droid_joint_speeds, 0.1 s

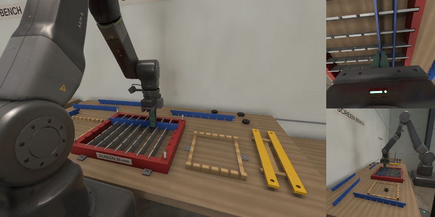R joints -3 40 102 -2 38 -86, 488 -48 47, 0 -3 -100, 100 2 0, 4. Torso joints 495. Base. Camera -61 -279 345, 88 30 -36, 31 -95 -2

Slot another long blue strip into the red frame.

[0.07, 0.05, -0.03, 0.18, -0.03, -0.23, 1.00, 0.000, 0.000, 0.000, 0.00]
